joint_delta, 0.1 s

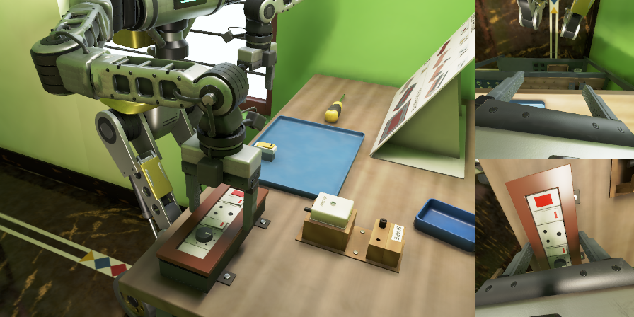R joints 81 52 -78 68 83 -93 93, 530 -390 50, 0 -1 -100, 98 21 0, 85. L joints 106 26 -106 131 -85 74 -78, 280 59 56, 0 0 -100, 0 100 0, 110. Torso joints 369. Camera 870 -801 470, -51 69 -51, 79 61 2

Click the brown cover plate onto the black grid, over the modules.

R494500500499498506500490
